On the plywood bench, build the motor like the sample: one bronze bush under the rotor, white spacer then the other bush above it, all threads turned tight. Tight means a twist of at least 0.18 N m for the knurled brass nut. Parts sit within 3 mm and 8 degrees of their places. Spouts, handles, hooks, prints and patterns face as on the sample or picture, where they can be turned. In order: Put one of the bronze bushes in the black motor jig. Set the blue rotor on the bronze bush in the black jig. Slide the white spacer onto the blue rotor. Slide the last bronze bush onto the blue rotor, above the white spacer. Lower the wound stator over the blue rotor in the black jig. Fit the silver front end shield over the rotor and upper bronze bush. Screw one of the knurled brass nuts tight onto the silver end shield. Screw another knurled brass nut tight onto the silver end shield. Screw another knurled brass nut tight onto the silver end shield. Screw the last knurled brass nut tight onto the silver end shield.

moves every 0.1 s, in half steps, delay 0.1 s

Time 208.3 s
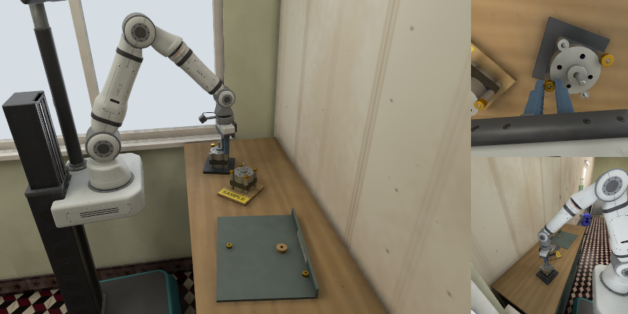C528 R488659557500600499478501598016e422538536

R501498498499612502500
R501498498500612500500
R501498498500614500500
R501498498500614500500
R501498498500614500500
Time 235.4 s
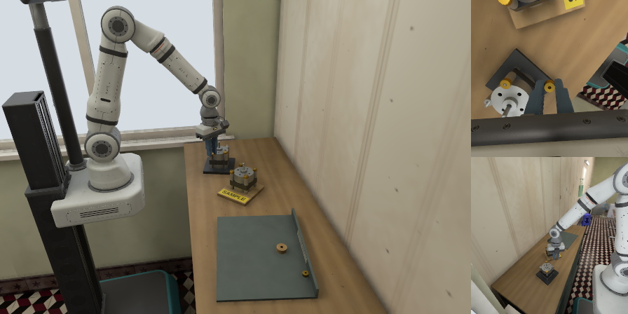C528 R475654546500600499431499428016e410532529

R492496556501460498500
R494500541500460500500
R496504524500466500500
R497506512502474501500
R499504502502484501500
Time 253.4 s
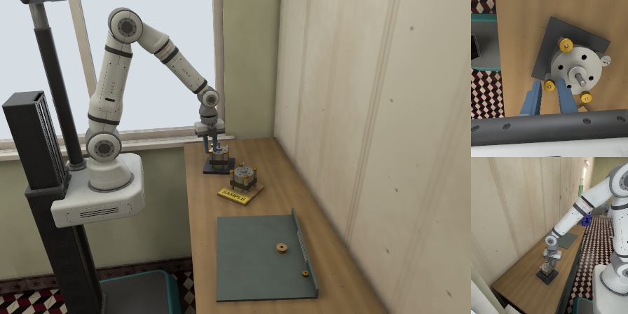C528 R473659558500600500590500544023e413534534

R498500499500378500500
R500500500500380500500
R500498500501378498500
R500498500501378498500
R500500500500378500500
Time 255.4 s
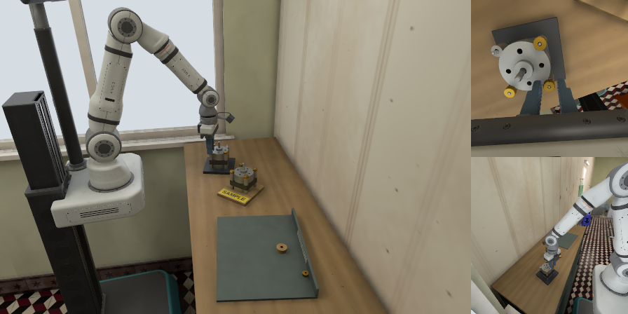C528 R473659558500600500481500402023e412534534

hold
hold
hold
R500500500500524500491
R500500500500550500500
R500500500500584500500
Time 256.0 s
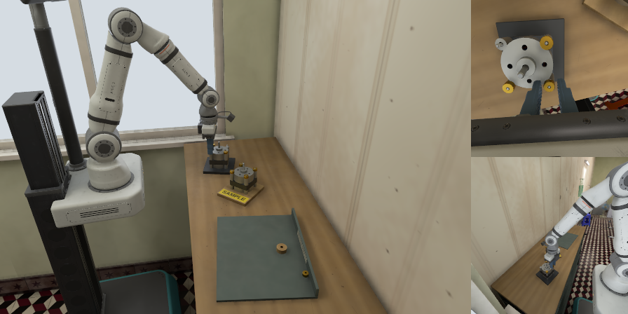C528 R473659558500600500491500400023e413534534

R500500500500606500500
R500500500500618500500
R500500500500620500496
R500500500502622501500
R500500500502622501500
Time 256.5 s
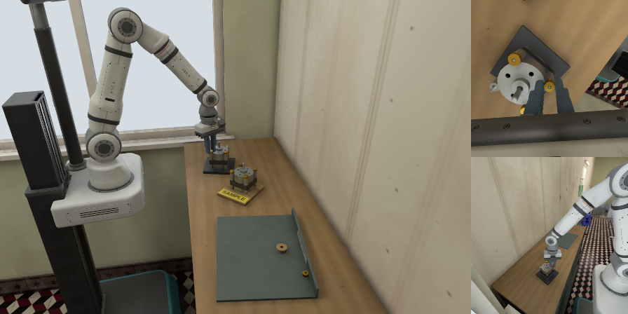C528 R473659558500600500424500435016e412534534

R500500500502622501500
R500500500499622502500
R500500500501622503500
R500500500501622503500
R500500500502622501500
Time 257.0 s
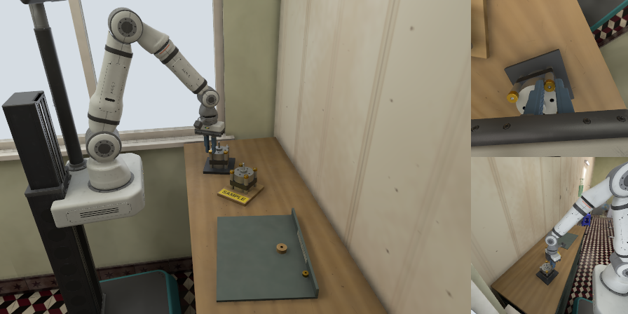C528 R473659558500600500410500543016e413534534

R500500500500622500500
R500500500500622500500
R500500500502622501500
R500500500502620501500
R500500500501620503500
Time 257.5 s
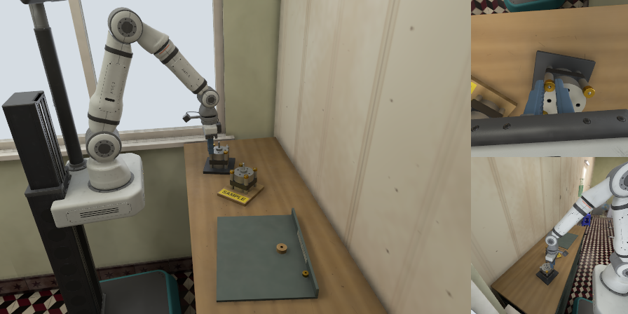C528 R473659558500600500492500600016e412534534

R500500500501622503500
R500500500500622500500
R500500500500622500500
R500500500500622500500
R500500500502622501500
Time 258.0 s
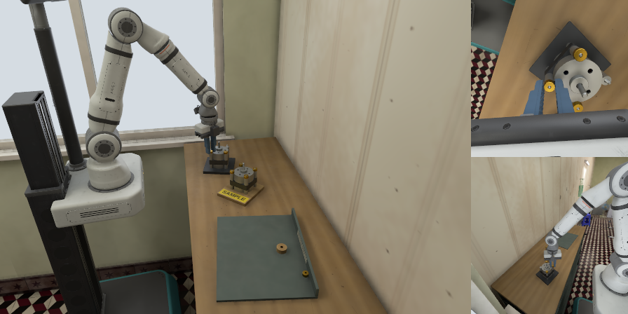C528 R473659558500600500582500557016e413534534

R500500500500622500500
R500500500500622500500
R500500500500622500500
R500500500502620501500
R500500500502610501510
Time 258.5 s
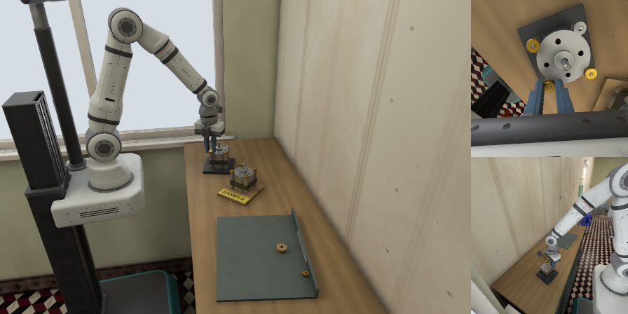C528 R473659558500600500590499457016e413534535

R500500500502552501507
R500500500500484500500
R500500500500426500500
R500500500500398500500
R500500500500386500500
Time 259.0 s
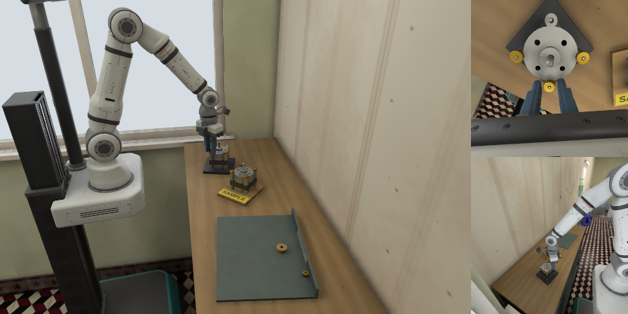C528 R473659558500600500572500430023e413534534

R501500498498382499500
R500500500498382499500
R500500500500382500500
R500500500500384500500
R500500500501384498500
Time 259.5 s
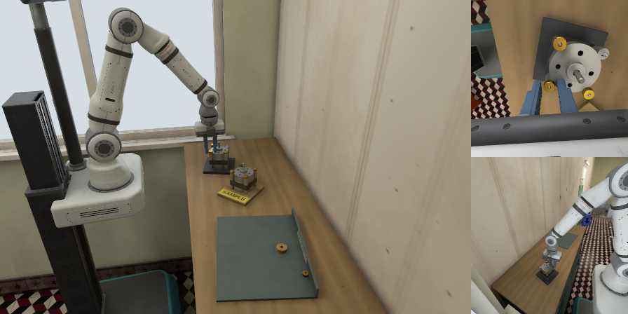C528 R473659558500600500595500531023e413534535

R500498500501382498500
R498498499500382500500
R498500499498382499500
R500500500498384499500
R500500500500384500500
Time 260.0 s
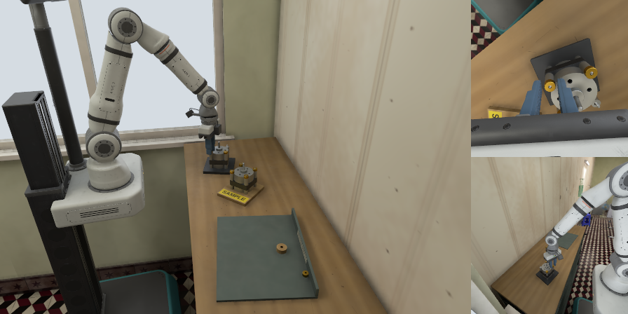C528 R473659558500600500534500594023e413534534

R500500500500390500500
R500500500500426500500
hold
hold
hold
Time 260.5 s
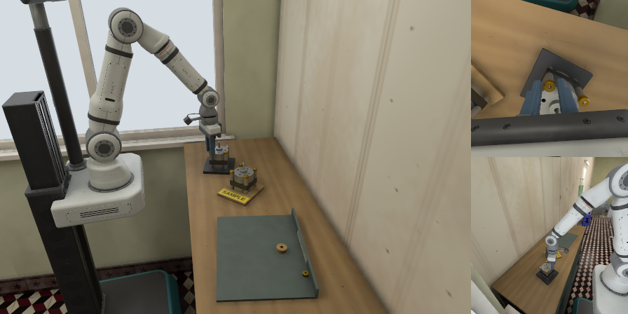C528 R473659558500600500454500589023e413534534

R500500500500524500477
R500500500500550500500
R500500500500582500500
R500500500500606500500
R500500500500618500500
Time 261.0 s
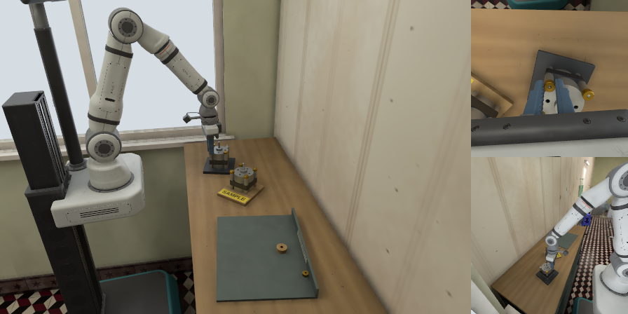C528 R473659558500600500483500598016e413534535

R500500500502618501500
R500500500502596501500
R500500500500574500500
R500500500500560500500
R500500500500556500500
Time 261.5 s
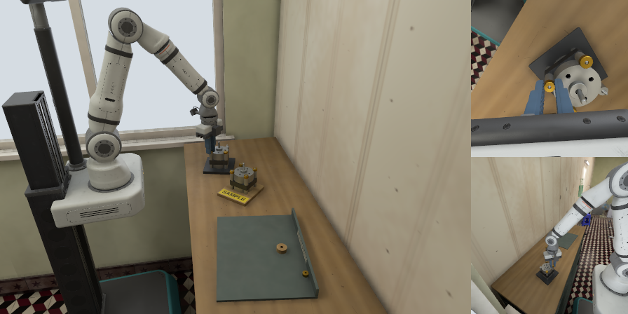C528 R473659558500600500564500576015e413534535

R500500500500556500500
R500500500502556501500
R500500500502556501500
R500500500500556500500
R500500500500556500500
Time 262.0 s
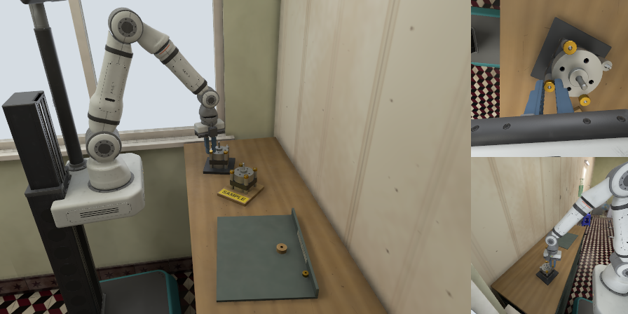C528 R473659558500600500593500538015e413534534

R500500500500554500500
R500500500502542501500
R500500500500492500500
hold
hold
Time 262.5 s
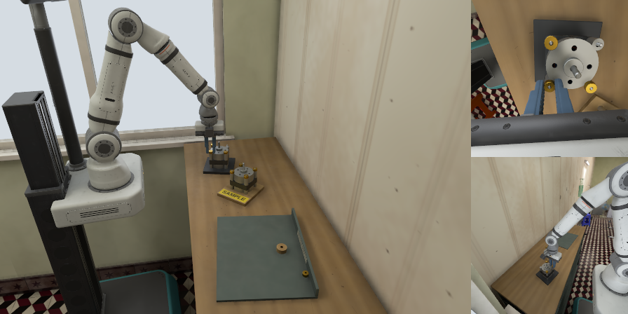C528 R473659558500600500600500507015e413534534

hold
hold
R500500500500510500500
R500500500500520500500
R500500500500520500500
hold
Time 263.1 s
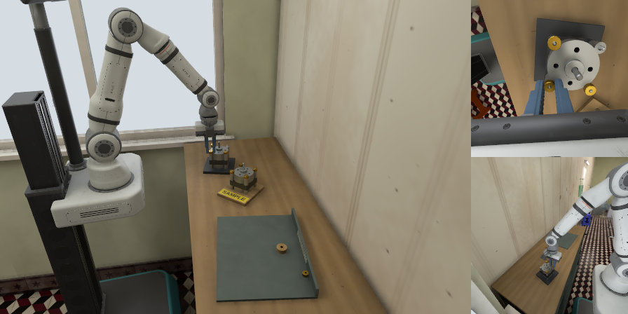C528 R473659558500600500600500508015e413534535

hold
hold
R500500500500502500512
hold
hold
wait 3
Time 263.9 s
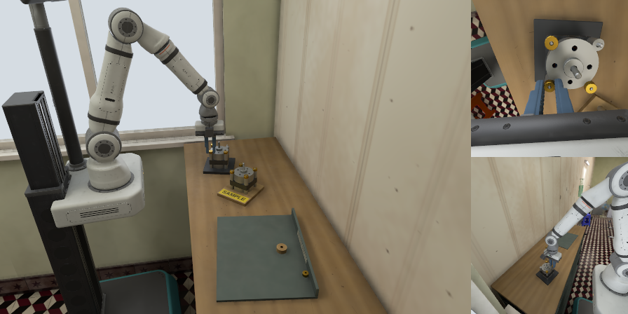C528 R473659558500600500600500504017e413534535

hold
hold
R500490500
R500476500500498500500
R502458495498488499500
R507444484496474498500
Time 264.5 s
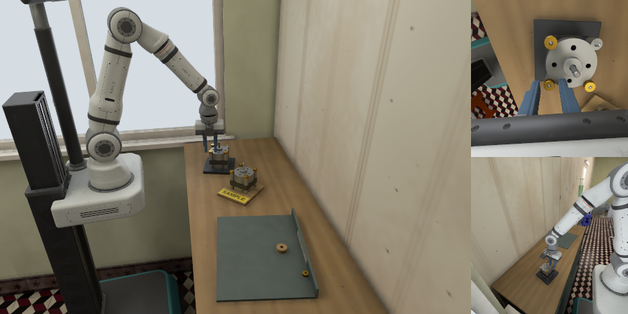C528 R473657558500600500600500504027e411533534

R518440464496464498500
R529450441496460500500
R541466420494460499500
R547480405495464498500
R551492398495468498500
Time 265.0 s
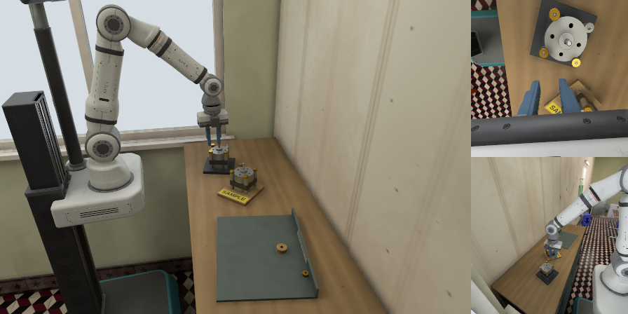C528 R478645547501600497595500532027e406531529

R552502394495472498500
R554510395495474498500
R554516395496476498500
R552518394496476498500
R552520396497476497500
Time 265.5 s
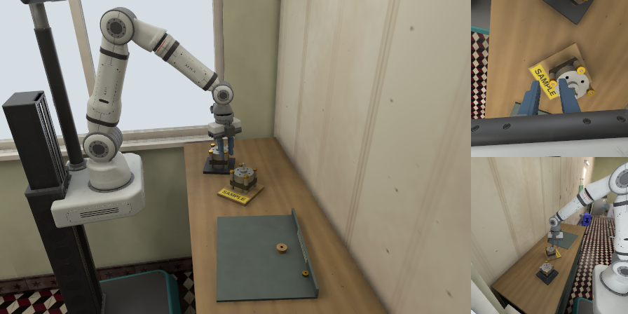C528 R491645521504600494584500554027e413533523

R553522397495474496500
R553522397495472496500
R552522396495470496500
R552522396497472497500
R552522396497472497500
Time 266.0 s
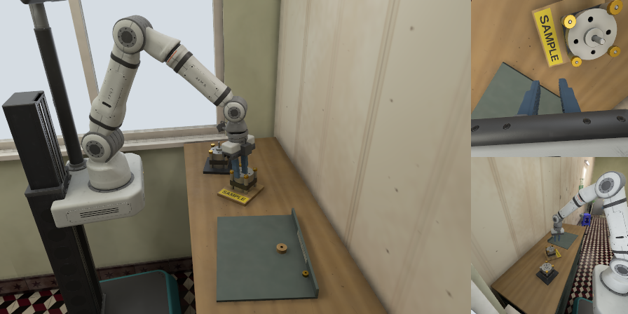C528 R503651495507600493569500572027e425538514

R553522397495472496500
R553522397495470496500
R552520396495470496500
R552520396497472497500
R552522396497476497500
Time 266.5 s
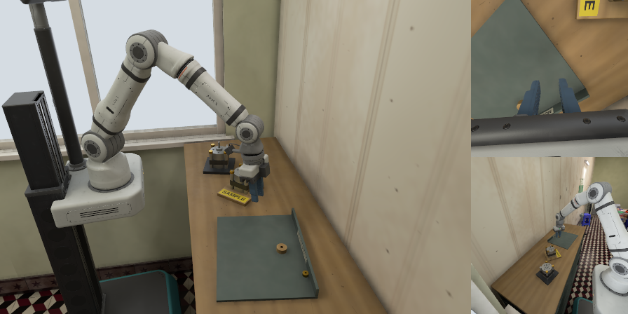C528 R516656469512599494549500587027e437547501

R551522398497478497500
R551522398497480497500
R551522398499482497500
R551522398500482496500
R552524396498478495500
